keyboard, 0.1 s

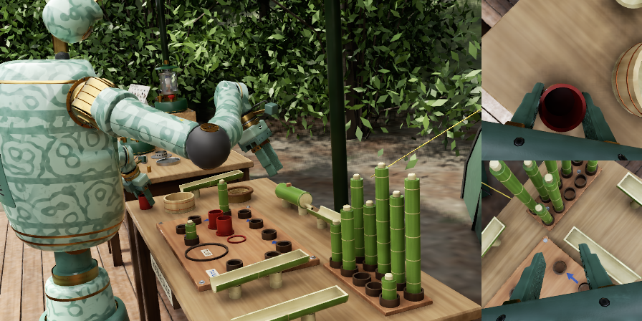R 54 372 1441, 45 88 -15, -32 0 -95, 45. L -405 631 2116, 27 91 31, 76 0 -65, 47. Base. Camera 660, -2 23 97, 100 8 0

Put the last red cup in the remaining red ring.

L> d2 r13 s3 x10
